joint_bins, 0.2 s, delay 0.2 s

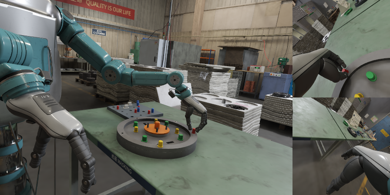R joints 19 11 -11 121 6 -96 15, 473 -206 137, 0 0 -100, 100 0 0, 96, tips 15 -12 123, 21 106 124, 4 106 125. L joints 49 17 -8 52 17 -59 1, 658 346 66, 0 0 -100, -100 -9 0, 13, tips 16 -32 124, 24 -61 126, 6 -59 125. Torso joints 352. Base. Camera 694 -434 342, -31 93 -21, 94 34 9

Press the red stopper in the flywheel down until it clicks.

128 128 128 128 128 128 128 255 128 128 128 128 128 128 128 128 128 138 126 127 115 128 131 125 62 128 128 128 128 128 128 128 128 128 128 128 128 128
